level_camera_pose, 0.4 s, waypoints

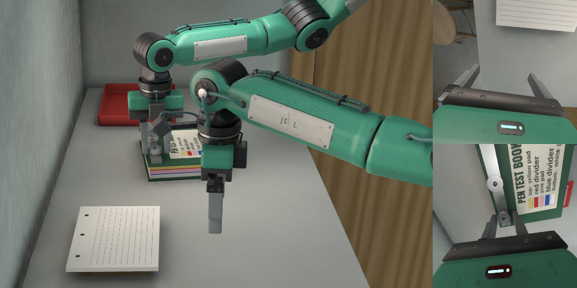R -112 606 1408, 1 100 0, 99 -1 16, 35. L 15 547 1031, 0 100 0, 4 0 100, 110. Base. Camera 668, 1 39 92, 100 -3 0
R472651602501600500599499516035 L504637508500600500504500600110 B500500500

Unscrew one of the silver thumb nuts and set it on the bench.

R472651602500600500596500529021
